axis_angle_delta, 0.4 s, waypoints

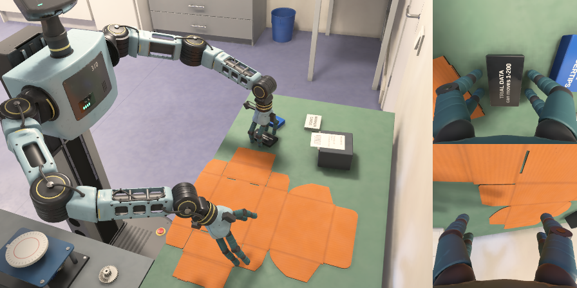R 688 -209 891, 60 24 -76, -14 97 19, 112, tips 19 -66 131, 19 66 131, -19 66 131, -19 -66 131. L 594 309 816, 0 0 -100, 35 94 0, 72, tips 19 44 131, 19 -44 131, -19 -44 131, -19 44 131. Base. Camera 896 -790 1770, -31 69 -65, 93 36 -7

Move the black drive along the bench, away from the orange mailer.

right position: 0.0 -0.1 0.0; thumb: 0.0 0.0 0.0; index: 0.0 0.0 0.0; middle: 0.0 0.0 0.0; ring: 0.0 0.0 0.0
left position: -0.1 0.0 0.1; gripper: 6.2; thumb: 0.0 -0.6 0.0; index: 0.0 0.5 0.0; middle: 0.0 0.5 0.0; ring: 0.0 -0.5 0.0
base: 0.0 -0.1 0.0
